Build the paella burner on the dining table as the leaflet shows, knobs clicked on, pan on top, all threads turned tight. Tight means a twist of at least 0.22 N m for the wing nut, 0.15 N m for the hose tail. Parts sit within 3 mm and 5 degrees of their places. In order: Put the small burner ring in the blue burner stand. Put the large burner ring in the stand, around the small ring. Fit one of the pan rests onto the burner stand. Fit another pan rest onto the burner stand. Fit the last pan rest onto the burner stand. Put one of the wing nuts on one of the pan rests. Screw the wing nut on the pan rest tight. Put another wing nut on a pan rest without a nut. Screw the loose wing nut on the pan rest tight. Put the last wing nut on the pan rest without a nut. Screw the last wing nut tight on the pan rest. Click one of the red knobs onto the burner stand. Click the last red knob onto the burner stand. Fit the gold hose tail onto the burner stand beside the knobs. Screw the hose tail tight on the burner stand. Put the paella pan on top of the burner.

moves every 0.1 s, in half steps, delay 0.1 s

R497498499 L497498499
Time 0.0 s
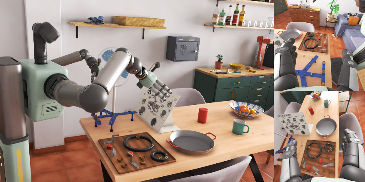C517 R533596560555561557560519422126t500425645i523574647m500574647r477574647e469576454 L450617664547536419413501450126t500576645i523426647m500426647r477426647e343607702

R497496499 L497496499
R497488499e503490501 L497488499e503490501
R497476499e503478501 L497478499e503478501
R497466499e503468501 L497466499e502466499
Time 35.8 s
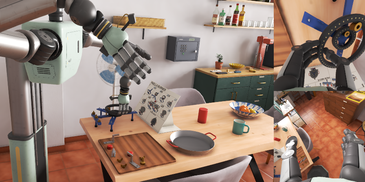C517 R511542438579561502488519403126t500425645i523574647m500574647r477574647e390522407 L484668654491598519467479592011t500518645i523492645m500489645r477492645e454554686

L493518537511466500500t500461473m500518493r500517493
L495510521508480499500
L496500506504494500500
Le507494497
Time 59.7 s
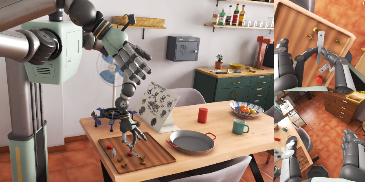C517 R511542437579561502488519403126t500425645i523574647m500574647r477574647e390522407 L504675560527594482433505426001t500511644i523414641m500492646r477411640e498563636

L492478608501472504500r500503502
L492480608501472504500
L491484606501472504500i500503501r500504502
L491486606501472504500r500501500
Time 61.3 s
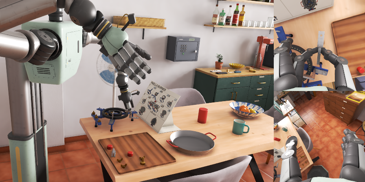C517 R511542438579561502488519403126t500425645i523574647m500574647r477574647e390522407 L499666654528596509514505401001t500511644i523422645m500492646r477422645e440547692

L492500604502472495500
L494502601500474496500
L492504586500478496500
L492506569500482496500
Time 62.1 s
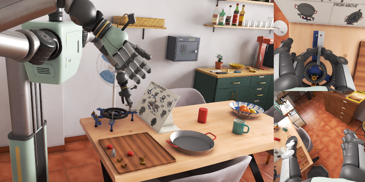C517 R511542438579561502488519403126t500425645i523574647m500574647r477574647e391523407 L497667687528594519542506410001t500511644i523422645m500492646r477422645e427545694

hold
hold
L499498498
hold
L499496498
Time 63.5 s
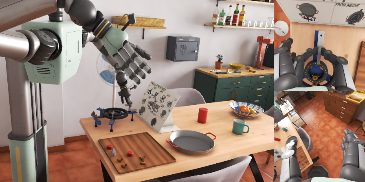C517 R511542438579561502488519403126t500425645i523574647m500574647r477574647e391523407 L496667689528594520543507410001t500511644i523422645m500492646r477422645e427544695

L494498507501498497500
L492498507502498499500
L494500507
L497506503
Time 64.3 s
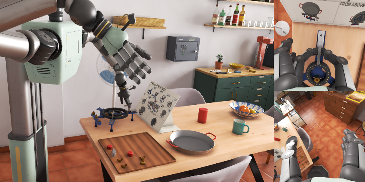C517 R511542438579561502488519403126t500425645i523574647m500574647r477574647e391523407 L495670690529593522545507411001t500511644i523422645m500492646r477422645e427545694

L497510499
L498508501
L500508500
L499510498
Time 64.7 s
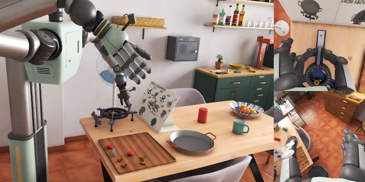C517 R511542438579561502488519403126t500425645i523574647m500574647r477574647e391523407 L495672691529593522545507411001t500511644i523422645m500492646r477422645e429545694

L497508499
L497498499
hold
hold
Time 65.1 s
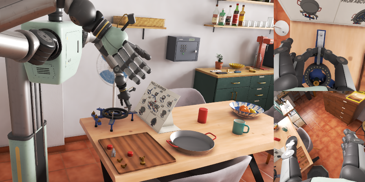C517 R511542438579561502488519403126t500425645i523574647m500574647r477574647e391522407 L495673690529593522545507411001t500511644i523422645m500492646r477422645e430546694

L498498501
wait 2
L496498500t500483492m500528484
Lt500494498m500510496
Lt500501500m500500501
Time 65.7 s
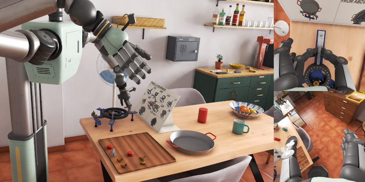C517 R511542438579561502488519403126t500425645i523574647m500574647r477574647e391523407 L495673690529593522545507411001t500511644i523422645m500492646r477422645e429546694

L498498501m500499500
hold
L498494501t500498499m500502499
L497468499t500500499m500500499
L497440493499498498500t500504499m500497499
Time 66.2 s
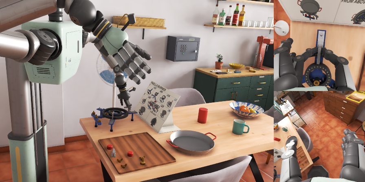C517 R511542438579561502488519403126t500425645i523574647m500574647r477574647e391523407 L495671691528593522545507411005t500513644i523422645m500490647r477422645e427545694

L493442460496490500500t500510500i500488494m500490499r500489494
L490458423492480501500t500509501i500486492r500486492
L488476402488476502500t500505501i500484490m500493501r500483490
L490486395487474501500t500502501i500487491r500486491
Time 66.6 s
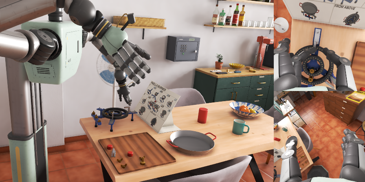C517 R510541438579561502488519403126t500425645i523574647m500574647r477574647e390522407 L493661682527594521551504414019t500519644i523413641m500483646r477414641e424543695

L488494395488474502500i500490492r500489492
L487496394488474502500i500494495
L486498396488474502500i500496497
L485498394488474502500e586518478
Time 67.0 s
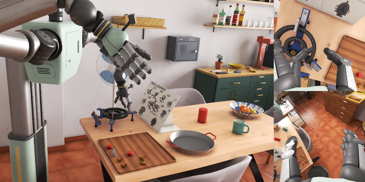C517 R511542438579561502488519403126t500425645i523574647m500574647r477574647e391523407 L491660659522596517567498426024t500522645i523400631m500480647r477399631e435546693

L485500394488474502500r500499499e595518468
L487502394490474502500
L485504394491474504500
L487506394489472504500
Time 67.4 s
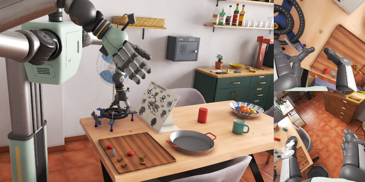C517 R511542438579561502488519403126t500425645i523574647m500574647r477574647e391523407 L488660636518597513580493440024t500522645i523397629m500480647r477398630e454550687

L485508394489472504500
L486508396491472504500
L485508394491472505500e589530415
L486510396491474505500e580526407
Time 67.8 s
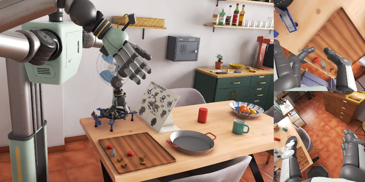C517 R511542438579561502488519403126t500425645i523574647m500574647r477574647e390523407 L485662610512599509592492461024t500522645i523397629m500480647r477398629e480559667

L486514396491474505500e577514400
L487518398491472505500e565516400
L487520400493472505500e547528405
L486524401491474505500e530538411
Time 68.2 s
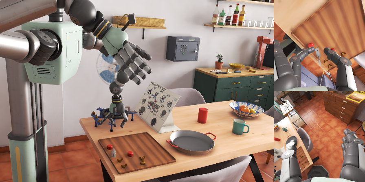C517 R511542437579561502488519403126t500425645i523574647m500574647r477574647e391523407 L483665590507600506597494478024t500522645i523397629m500480647r477398629e492562650

L486532407491474505500e519542420
L489542414493474505500e512544425
L493546436495478504500
L494546462495484504500
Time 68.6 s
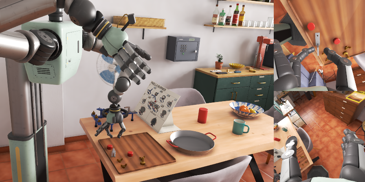C517 R511542437579561502488519403126t500425645i523574647m500574647r477574647e390523407 L480672569503600502600497498024t500522645i523397629m500480647r477398629e497571632

L497528486496490501500
L498508501498496501500
L499500503
hold
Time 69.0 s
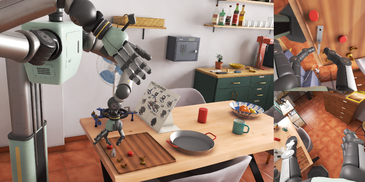C517 R511542437579561502488519403126t500425645i523574647m500574647r477574647e391523407 L479679563500600501600500507024t500522645i523397629m500480647r477398629e496576628

L498502501
L497516499498502501500
L497530499498504501500
L499534503
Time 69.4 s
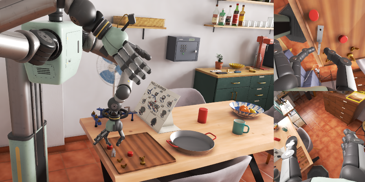C517 R511542437579561502488519403126t500425645i523574647m500574647r477574647e390523407 L479680563500600500600500506024t500522645i523397629m500480647r477398629e496577628

L499528503
L498522501
L498518501t500498500m500502500
L498510501t500495500m500505500
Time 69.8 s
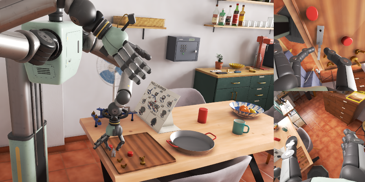C517 R511542437579561502488519403126t500425645i523574647m500574647r477574647e390523407 L479687563500600500600500505024t500521645i523397629m500480647r477398629e494581627

L499504503m500505500
Lt500495500m500505500
Lt500495500m500505500
Lt500495500m500505500
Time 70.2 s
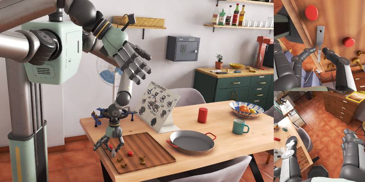C517 R511542437579561502488519403126t500425645i523574647m500574647r477574647e390523407 L479689563500600500600500505015t500517645i523397629m500484647r477398629e494581627

Lt500495500m500506500
Lt500495500m500506500
L498500501t500499500m500506500
Lt500492496i500502501m500514493r500502502
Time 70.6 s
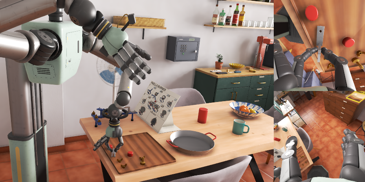C517 R511542437579561502488519403126t500425645i523574647m500574647r477574647e390523407 L479688563500600500600500505005t500513645i523397629m500489647r477398629e494581627

Lt500482491i500504504m500527484r500506505
Lt500475485i500506505m500536474
Lt500476486i500506505m500534476r500506505
Lt500475486i500506505m500535476r500506505
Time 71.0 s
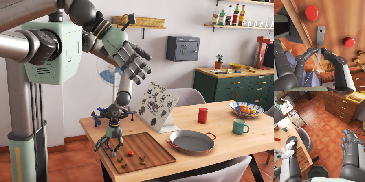C517 R511542437579561502488519403126t500425645i523574647m500574647r477574647e390523407 L479689563500600500600500505001t500511644i523401632m500492646r477402633e494581627

Lt500476487i500506505r500507505
Li500507505r500507505
hold
L499498503i500503502r500505503
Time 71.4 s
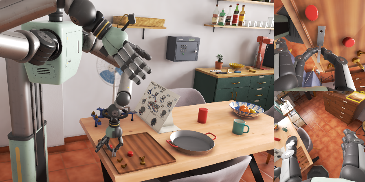C517 R511542437579561502488519403126t500425645i523574647m500574647r477574647e390523407 L479689563500600500600500505001t500511644i523408638m500492646r477409639e494581627

L500498504i500503502
hold
Lr500503502
hold
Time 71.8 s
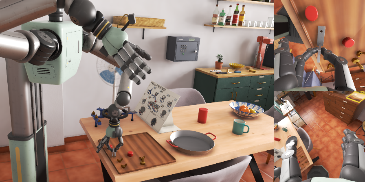C517 R511542437579561502488519403126t500425645i523574647m500574647r477574647e390523407 L479689563500600500600500505001t500511644i523413641m500492646r477414642e494581627

hold
L500466504498498507500r500500499
L498434511498496511500
L491426538499490509500r500500499
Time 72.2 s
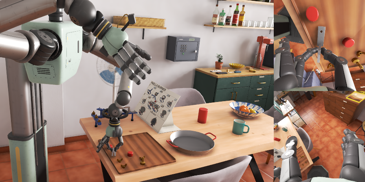C517 R511542437579561502488519403126t500425645i523574647m500574647r477574647e390523407 L479686563498600499600502505001t500511644i523413642m500492646r477417643e494580628

L481432567501484504500r500504502
L474444589500480500500r500506503
L472460596499480498500e467462598
L473470604500480500500
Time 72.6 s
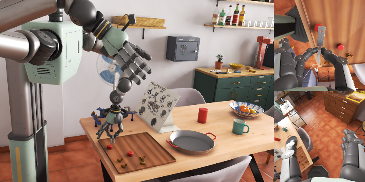C517 R511542437579561502488519403126t500425645i523574647m500574647r477574647e390523407 L476672575494600499599506516001t500511644i523413642m500492646r477419644e492572643

L473476602500480500500
L471480603502480499500
L472482605502480499500
L470486608500480500500
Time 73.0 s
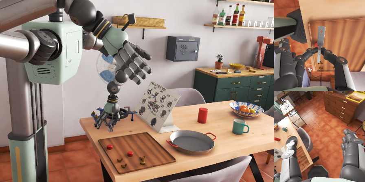C517 R511542437579561502488519403126t500425645i523574647m500574647r477574647e390523407 L471666598495600498595505531001t500511644i523413642m500492646r477422645e479564666

L470488608500480500500
L470490608500480500500
L470492608500480500500
L472494605500480500500
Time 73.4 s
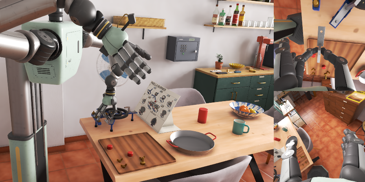C517 R511542438579561502488519403126t500425645i523574647m500574647r477574647e390523407 L465663621496600497589505545001t500511644i523413642m500492646r477422645e454555686

L472494607502478499500
L470496606502480499500
L472496605500480500500
L472498605500480500500e401462504
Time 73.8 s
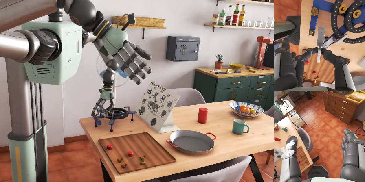C517 R511542438579561502488519403126t500425645i523574647m500574647r477574647e391523407 L459662644496600497581505559001t500511644i523413642m500492646r477422645e428544694

L470500606500480500500
L473502602499480498500
L470504606500480500500
L470506601500480500500
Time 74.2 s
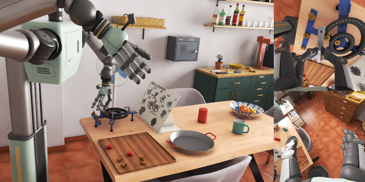C517 R511542438579561502488519403126t500425645i523574647m500574647r477574647e391523407 L453662667497600496571505570001t500511644i523413642m500492646r477422645e409537694

L473510598500480500500e466494494
L476516584502482499500e481502496
L483518562502486499500
L489512532
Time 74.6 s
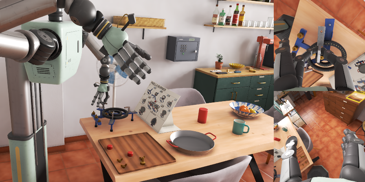C517 R511542438579561502488519403126t500425645i523574647m500574647r477574647e391523407 L448665688498600495560505580001t500511644i523413642m500492646r477422645e402535693

L497502510
hold
hold
hold
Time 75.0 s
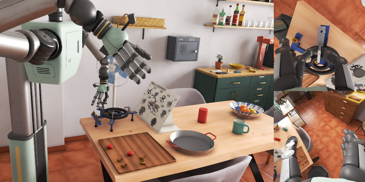C517 R511542438579561502488519403126t500425645i523574647m500574647r477574647e391523407 L446667692498600496558505582001t500511644i523413642m500492646r477422645e403535693

hold
L499498496
hold
Lm500536475
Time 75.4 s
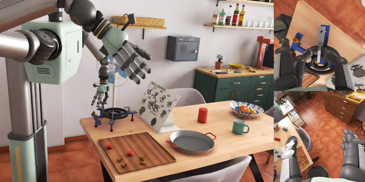C517 R511542438579561502488519403126t500425645i523574647m500574647r477574647e391523407 L446667692498600496558505582001t500511644i523413642m500492646r477422645e403535693

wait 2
L500500500498500501500
L504500505
L505498509499500503500
L505498509499500503500
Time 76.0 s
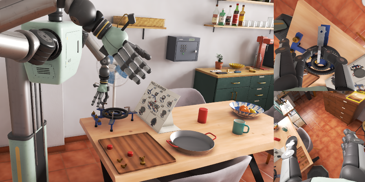C517 R511542438579561502488519403126t500425645i523574647m500574647r477574647e391523407 L447667692497600495558506582001t500511644i523413642m500492646r477422645e404535693

L505500509497500503500
L505500507
L505502507499498503500
L501506502
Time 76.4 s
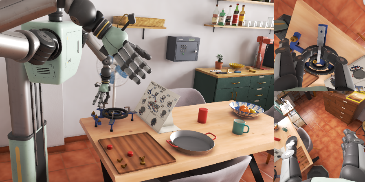C517 R511542438579561502488519403126t500425645i523574647m500574647r477574647e391523407 L449667694495600493557508582001t500511644i523413642m500492646r477422645e407536694

L498508501500500500500
L496508500
L497510499
L499510498
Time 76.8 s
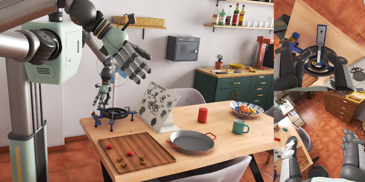C517 R511542438579561502488519403126t500425645i523574647m500574647r477574647e391523407 L449669695495600493557509582001t500511644i523413642m500492646r477422645e409537694

L499510498
L497510499
L498508501
L498508501
